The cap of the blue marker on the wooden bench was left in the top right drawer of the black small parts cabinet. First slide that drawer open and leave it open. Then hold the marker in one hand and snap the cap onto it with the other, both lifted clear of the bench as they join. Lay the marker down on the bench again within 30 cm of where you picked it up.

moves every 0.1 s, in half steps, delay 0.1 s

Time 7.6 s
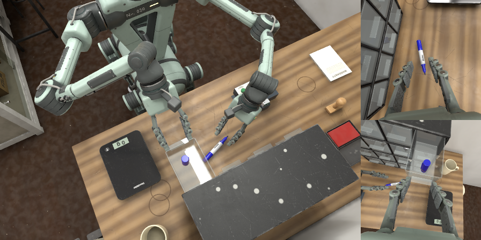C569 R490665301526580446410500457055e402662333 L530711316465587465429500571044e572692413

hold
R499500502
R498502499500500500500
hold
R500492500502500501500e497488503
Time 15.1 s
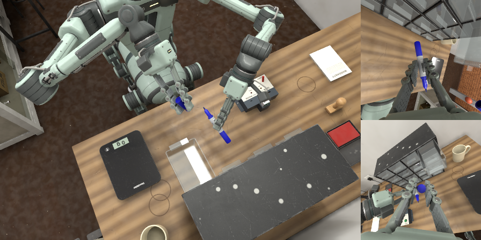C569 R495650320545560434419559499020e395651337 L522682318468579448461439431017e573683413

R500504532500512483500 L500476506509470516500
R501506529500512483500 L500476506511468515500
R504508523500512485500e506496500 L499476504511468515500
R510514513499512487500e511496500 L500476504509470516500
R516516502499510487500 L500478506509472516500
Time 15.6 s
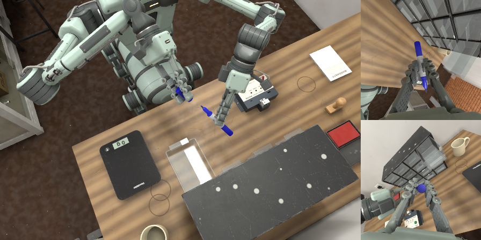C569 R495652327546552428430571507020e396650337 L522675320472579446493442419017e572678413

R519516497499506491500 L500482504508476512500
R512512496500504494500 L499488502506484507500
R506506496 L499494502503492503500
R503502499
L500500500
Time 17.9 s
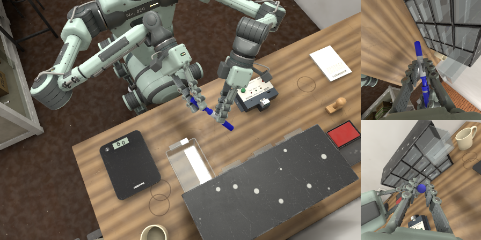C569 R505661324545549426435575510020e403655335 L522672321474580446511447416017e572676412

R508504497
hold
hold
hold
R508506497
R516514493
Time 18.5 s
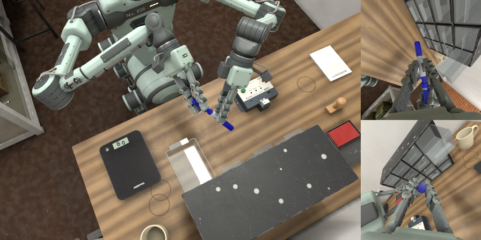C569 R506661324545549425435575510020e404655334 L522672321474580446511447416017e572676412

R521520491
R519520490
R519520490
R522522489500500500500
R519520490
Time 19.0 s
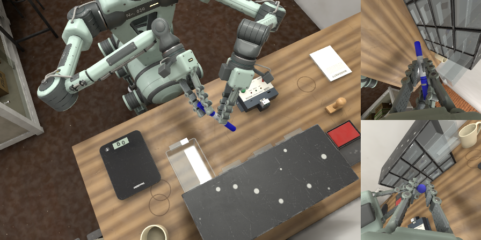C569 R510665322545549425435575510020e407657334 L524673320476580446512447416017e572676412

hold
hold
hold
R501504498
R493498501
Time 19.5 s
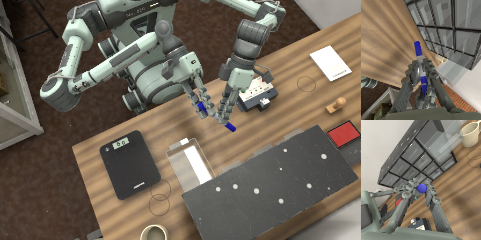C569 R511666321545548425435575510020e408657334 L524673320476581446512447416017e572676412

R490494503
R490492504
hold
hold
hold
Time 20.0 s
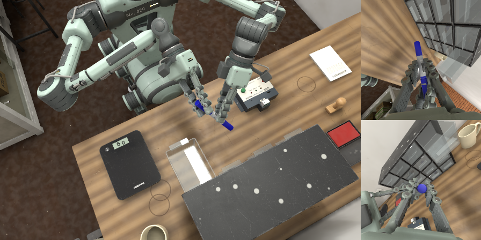C569 R509664322545548425435575510020e407657334 L522672321474580446511447416017e572675412

R497500501500500500532
hold
hold
hold
R500498500
hold
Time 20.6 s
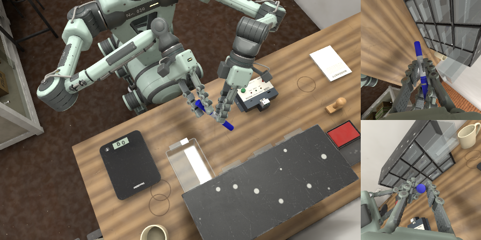C569 R509664322545548425435575510035e407657334 L522672321474580446511447416017e572676412

hold
hold
R494496504 L507508499501500498500
R484486509 L519522495502502494500
R472472517500500500518e476480506 L527538496505504487500
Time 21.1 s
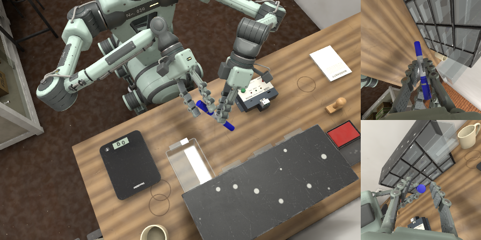C569 R508663323545548425435575510052e406656334 L523673320475580446510447416017e572676412

R459462527 L532548500510508476500
R456456540 L533552504513510468500
R460458551 L530552506513510467500
R468466548502500501500 L530554506513510467500
R478478534 L530552506515512467500
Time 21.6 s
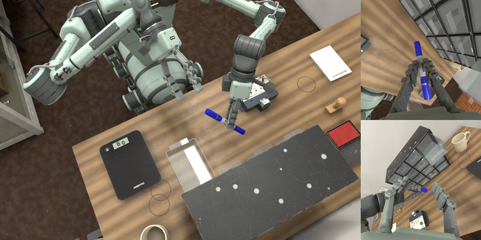C569 R498653333545548425435576509069e401650336 L532687321492590456491456411017e572676412

R488488519 L530552506515512467500
L528550505513510467500
L528550505513510467500
L531552504513512468500
R500500500 L532552506513512468500
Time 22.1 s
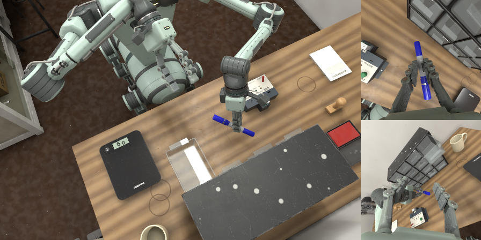C569 R495650337545549425435575510070e400647337 L540701322518593468469475408017e570675410

L530550506513510467500
L528552505513510468500
L528558505512510470500
L522560504510508476500
L510556502505504487500
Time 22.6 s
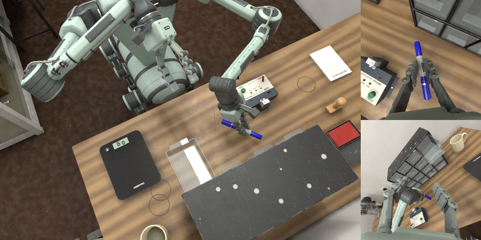C569 R495650337545549425435575510070e401647337 L548717324542588476456497410017e569677408

L502546501
L500534500
L500520500
L500508500
hold
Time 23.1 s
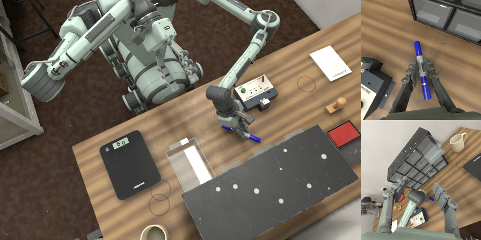C569 R495650337545549425435575510070e401647337 L549727324545586477455500411017e569682408

hold
L500500500500500500528
hold
hold
hold
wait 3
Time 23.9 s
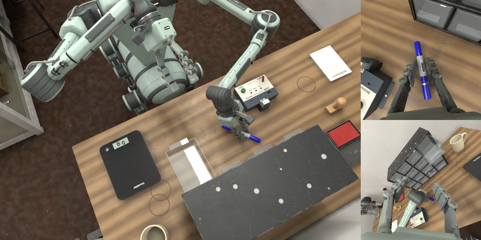C569 R495650337545549425435575510070e401647337 L549727324545586477455500411032e569682408

hold
L497492503
L491482505
L484464509500500500515
L476446512e495460496
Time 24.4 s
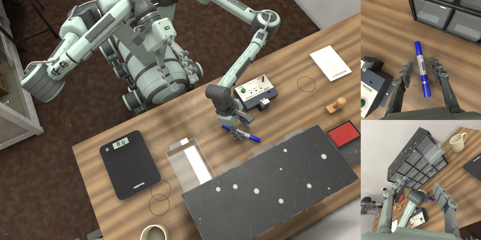C569 R495650337545549425435575510070e400647337 L548725324545586477455500411045e569681408

Re497496501 L471434512e493434495
L473432513e490424498
L476442512e490428503
L484462509e492452503
L492478503502500501500e494476500
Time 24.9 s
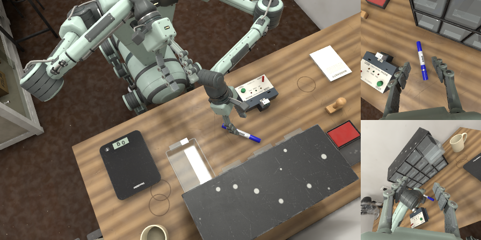C569 R495650337545549425435575510070e400647337 L541709328545586477455500411060e567665408

L497492501
hold
hold
hold
hold
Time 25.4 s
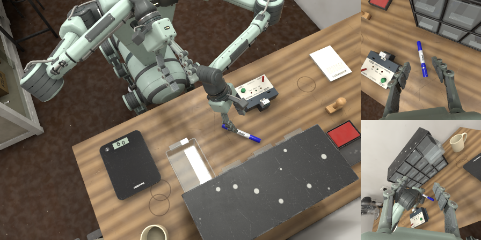C569 R495650337545549425435575510070e400647337 L540706328545587478455500411060e566662408

hold
hold
hold
hold
hold
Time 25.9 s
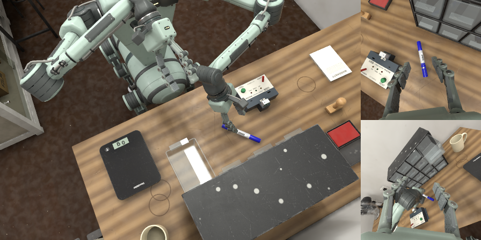C569 R495650337545549425435575510070e400647337 L540706328545587478455500411060e566662408

done
